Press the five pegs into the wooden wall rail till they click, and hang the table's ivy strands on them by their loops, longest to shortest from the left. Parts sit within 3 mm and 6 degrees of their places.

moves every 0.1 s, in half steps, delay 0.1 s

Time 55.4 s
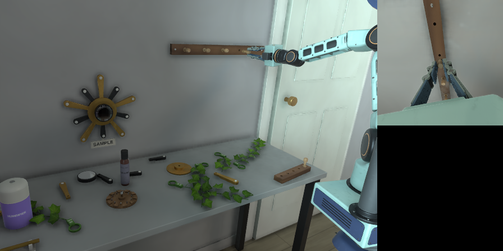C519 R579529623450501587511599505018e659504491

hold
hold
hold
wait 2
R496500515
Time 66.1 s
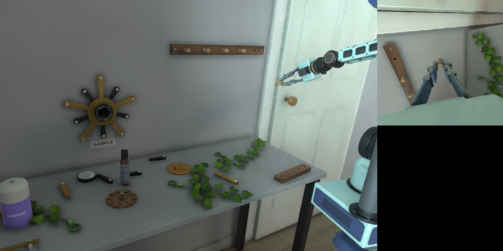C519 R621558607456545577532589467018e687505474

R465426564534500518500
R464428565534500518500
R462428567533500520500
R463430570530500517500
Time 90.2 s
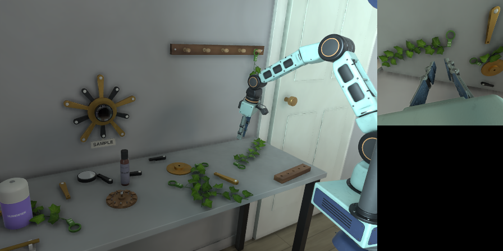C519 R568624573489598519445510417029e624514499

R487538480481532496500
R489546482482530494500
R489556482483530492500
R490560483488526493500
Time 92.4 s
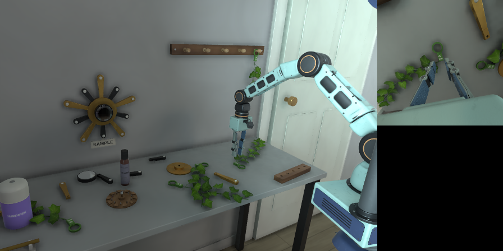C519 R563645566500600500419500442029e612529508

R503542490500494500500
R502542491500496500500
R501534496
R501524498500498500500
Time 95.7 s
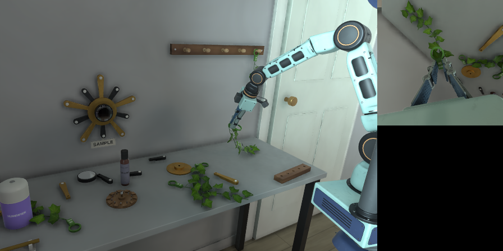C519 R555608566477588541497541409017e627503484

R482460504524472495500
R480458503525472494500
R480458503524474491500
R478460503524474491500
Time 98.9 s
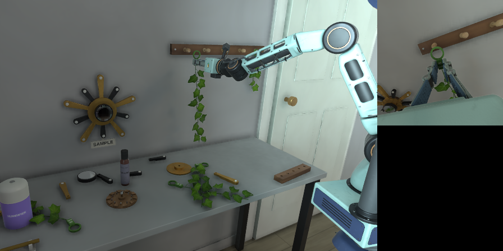C519 R508540578450502587587504550017e611504471

R484484521
R495494506503500500500
hold
hold
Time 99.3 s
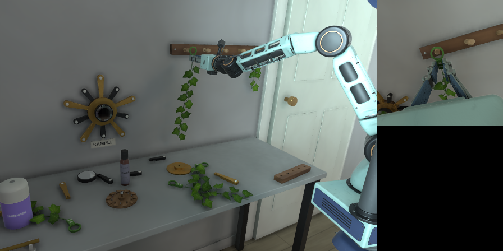C519 R505536582450500587587500550017e607507473

hold
hold
hold
hold
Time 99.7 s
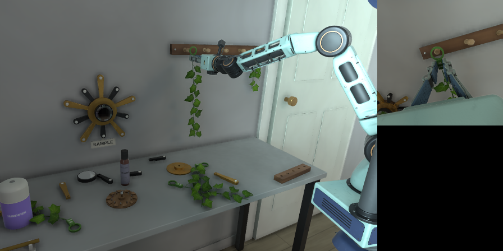C519 R505537582450500587587500550017e607507473

hold
hold
hold
hold
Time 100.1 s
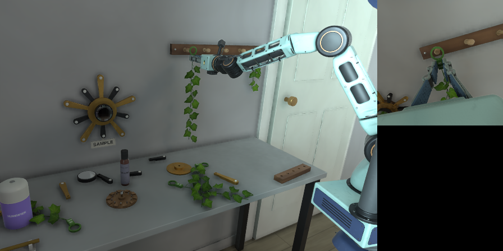C519 R505537582450500587587500550017e607507473

hold
hold
hold
hold
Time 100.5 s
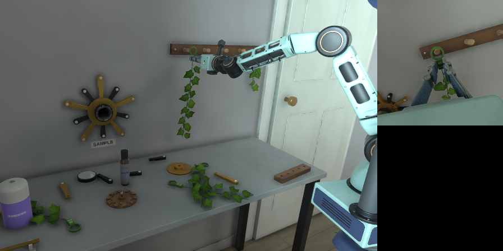C519 R505537582450500587587500550017e607507473

hold
hold
hold
R490502513
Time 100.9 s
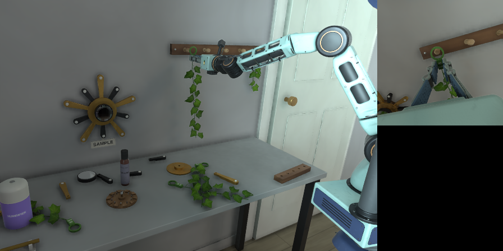C519 R505537582450500587587500550017e607507473

R481502526
R476504532
R479502532
R482500531
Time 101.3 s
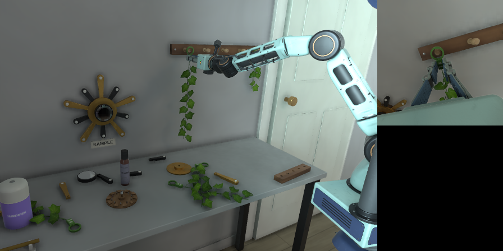C519 R501537587451500587587500549017e604510476

R482500531
R484504528
R489508522
R495510514
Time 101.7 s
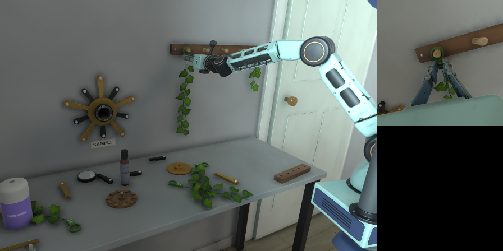C519 R497538594451500587587500549017e599515480

R497512508
hold
R498502499
hold
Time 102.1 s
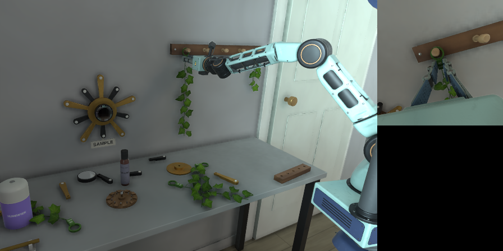C519 R496539595451500587587500549017e598517482

hold
hold
hold
hold
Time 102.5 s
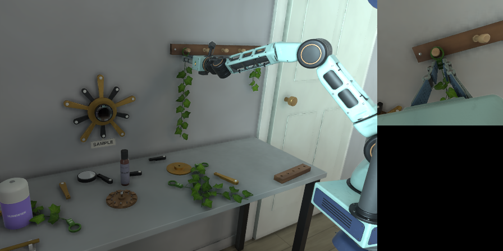C519 R496539595451500587587500549017e598517482

hold
hold
hold
hold
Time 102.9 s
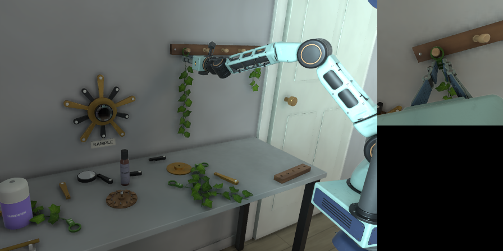C519 R496539595451500587587500549017e598517482

hold
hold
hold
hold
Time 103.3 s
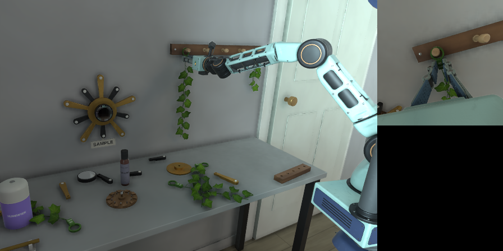C519 R496539595451500587587500549017e598517482

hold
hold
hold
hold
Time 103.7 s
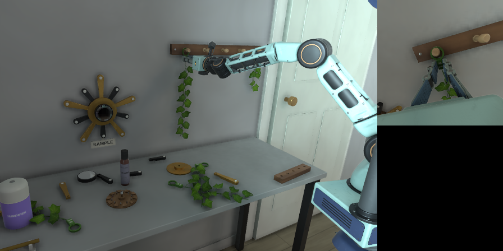C519 R496539595451500587587500549017e598517482

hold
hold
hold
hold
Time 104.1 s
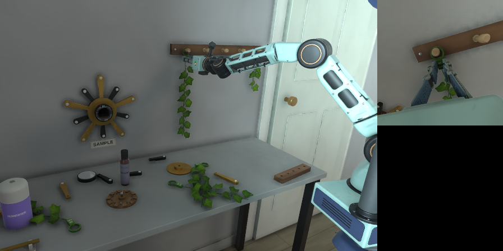C519 R496539595450500587587500550017e598517482

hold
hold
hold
R500502500500500500525
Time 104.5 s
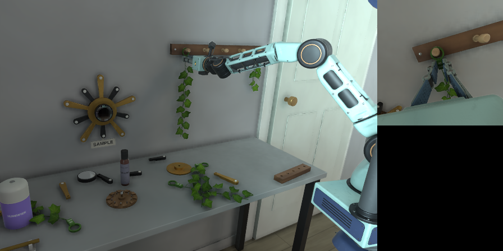C519 R496539595450500587587500550017e598517482

hold
hold
hold
hold
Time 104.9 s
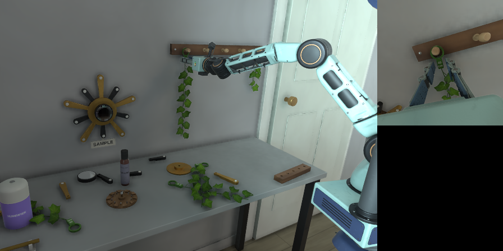C519 R496540595450500587587500550034e598517482

hold
R501500498
R509500484
R518500466
R530498447
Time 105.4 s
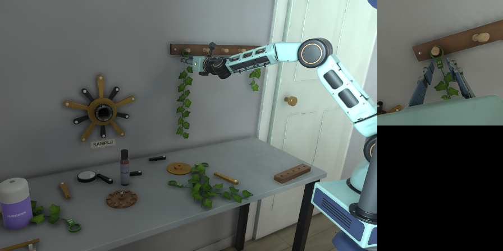C519 R497540594450500587587500550042e599516481

R538498433
R544500425
R543500422
R544502425498500499500
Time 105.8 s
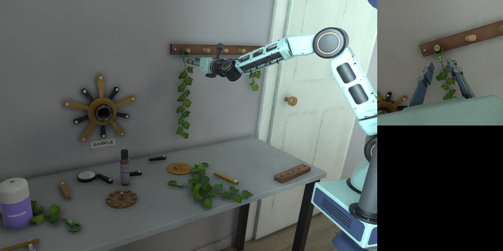C519 R505540580450499587587500550042e607507473

R541502428
R534500441
R524500458
R513502480
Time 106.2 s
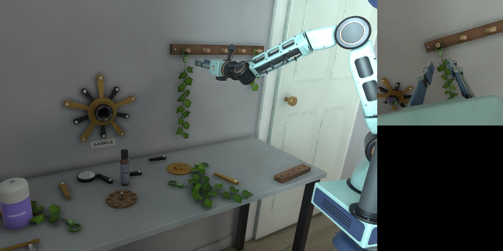C519 R514540565450500587587500550042e617500464

hold
R500500500
hold
hold
B500502501
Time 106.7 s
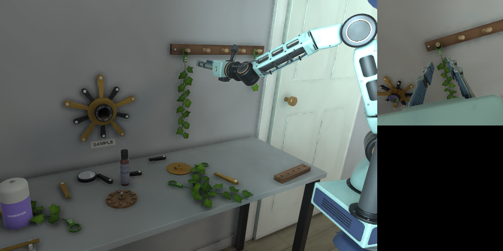C519 R515540562450500587587500550042e618499463

B501505502
B503509504
B504512506
B505516507
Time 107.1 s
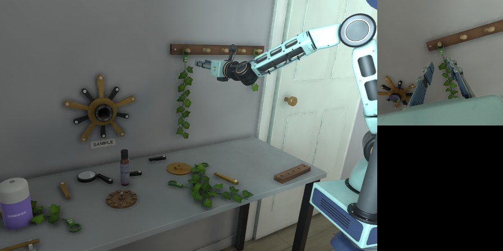C519 R512540561450500586586500550042e616499462

B505520508
B506522510
B507525512
B508528513
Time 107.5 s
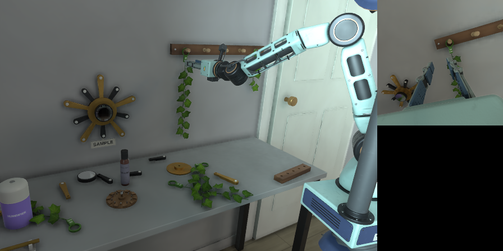C519 R501540558447500585585500553042e607499462

B509531514
B509533514
B509534515
B510536516
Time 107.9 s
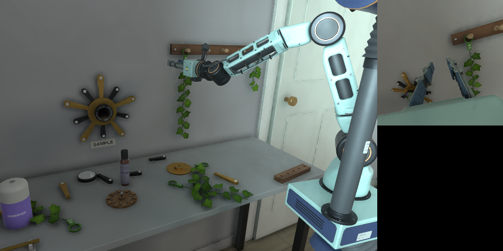C519 R482540552444500583583500556042e592499460

B511537517
B511538517
B510538517
B510539517
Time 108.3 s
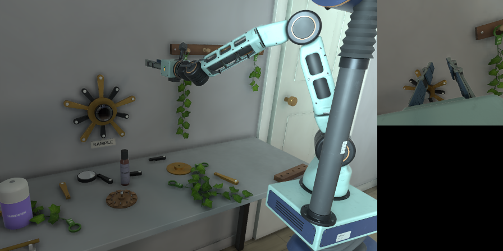C519 R462540544440500580580500560042e574499457

B510538517
B510537517
B510536516
B510534515
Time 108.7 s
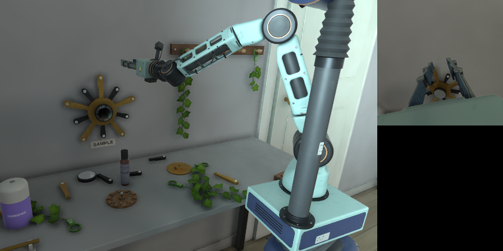C519 R437540533436500577577500564042e556499453

B509532515
B509531514
B508529513
B507525511
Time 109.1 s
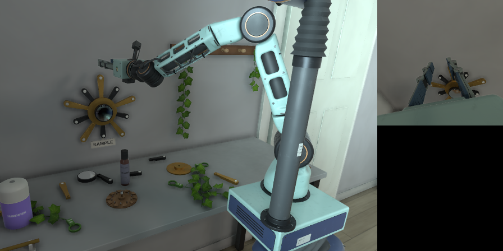C519 R417540523432500574574500568042e540499449

B506522510
B505519508
B505516507
B504513506
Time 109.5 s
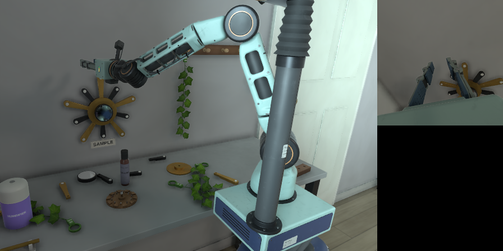C519 R406540517430500572572500570042e529499446

B503509504
B501505502
hold
hold
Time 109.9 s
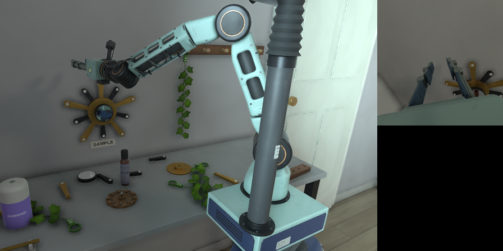C519 R399540513429500571571500571042e525499444

hold
hold
hold
E488500
E462500
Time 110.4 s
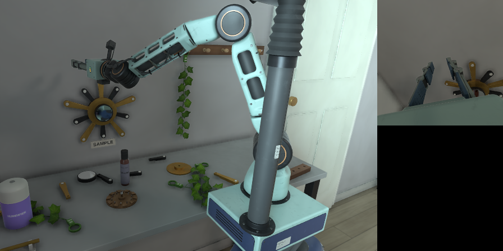C519 R399540513429500571571500571042e525499444

E434500
E419500
E426500
E452500
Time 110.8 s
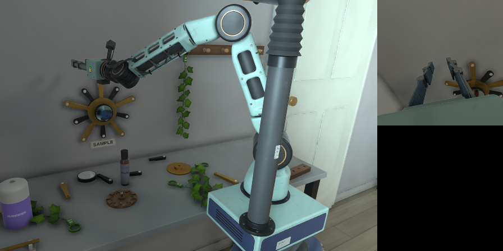C519 R399540513429500571571500571042e525499444

hold
hold
hold
hold
